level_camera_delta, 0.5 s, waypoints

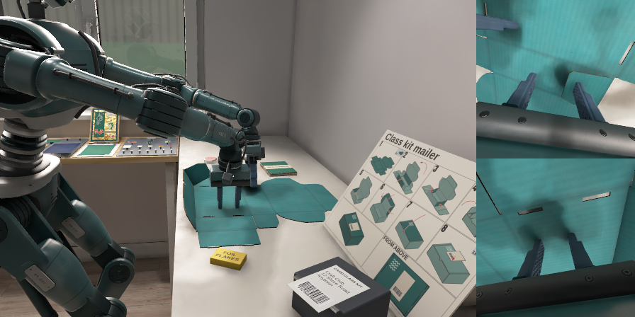R -19 425 948, -2 99 16, -99 0 -17, 40. L 53 398 1060, 7 97 -24, -14 25 96, 60. Base. Camera 441, 1 29 96, 100 -2 0

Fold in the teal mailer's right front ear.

R495493498500499501501 L445457521517501505470
